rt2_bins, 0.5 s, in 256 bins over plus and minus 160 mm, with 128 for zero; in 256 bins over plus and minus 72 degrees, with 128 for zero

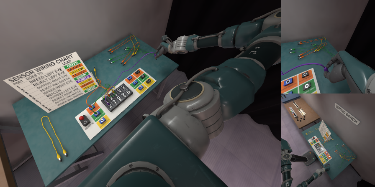R 417 -521 216, 35 35 -87, 71 -70 1, 3, tips 13 34 124, 16 58 126, 7 45 63, -10 43 56, -22 42 51. Base. Head -44 64. Camera 95 -50 719, 32 -30 -90, -70 -72 0

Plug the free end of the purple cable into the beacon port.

0 129 129 128 129 128 128 255 128 128 128 128 128 128 128 128 128 128 128 128 128 128 128 128 128 128 128 128
